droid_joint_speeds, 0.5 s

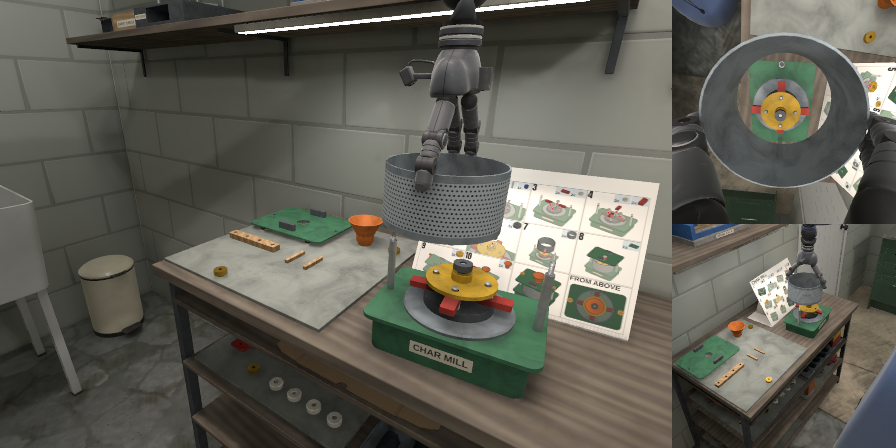R joints 122 39 -131 83 -74 26 110, 872 -422 306, 0 0 -100, 95 31 0, 152, tips 0 -107 167, 15 106 168, -15 106 168. Torso joints 739. Base. Camera 351 -758 433, 61 71 -35, 76 -65 1

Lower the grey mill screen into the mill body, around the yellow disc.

[-0.09, 0.06, -0.03, -0.09, 0.06, -0.05, -0.17, 0.00, 0.000, 0.000, 0.000, 0.000, 0.000, 0.000, 0.000, 0.000, 0.000, 0.000, 0.000, 0.000, 0.000]
